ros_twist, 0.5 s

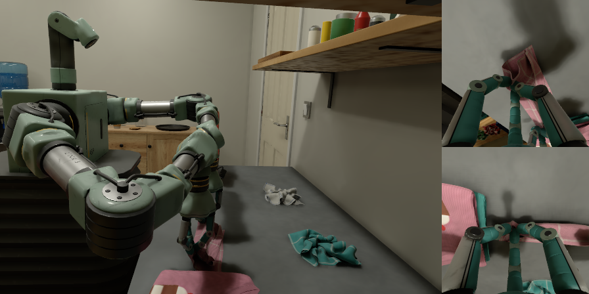R 398 -228 57, 0 0 -100, 56 83 0, 5, tips 0 -17 144, 11 5 145, -1 -1 144. L 432 -63 58, 0 0 -100, 99 -12 0, 6, tips 0 -2 144, 14 -8 144, -14 -8 145. Base. Camera 386 -898 443, 10 98 -20, 100 -9 4

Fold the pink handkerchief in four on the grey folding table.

right_twist: {linear: {x: -0.004, y: -0.001, z: 0.078}, angular: {x: 0.00, y: 0.00, z: 0.05}}
right_gripper: {position: 0.002}
right_thumb: {thumb_x: 0.000, thumb_y: 0.000, thumb_z: 0.000}
right_index: {index_x: 0.000, index_y: 0.000, index_z: 0.000}
right_middle: {middle_x: 0.000, middle_y: 0.000, middle_z: 0.000}
left_twist: {linear: {x: -0.033, y: 0.001, z: 0.079}, angular: {x: 0.00, y: 0.00, z: 0.14}}
left_gripper: {position: 0.000}
left_thumb: {thumb_x: 0.000, thumb_y: 0.000, thumb_z: 0.000}
left_index: {index_x: 0.000, index_y: 0.000, index_z: 0.000}
left_middle: {middle_x: 0.000, middle_y: 0.000, middle_z: 0.000}
cmd_vel: {linear: {x: 0.000, y: 0.000}, angular: {z: 0.000}}
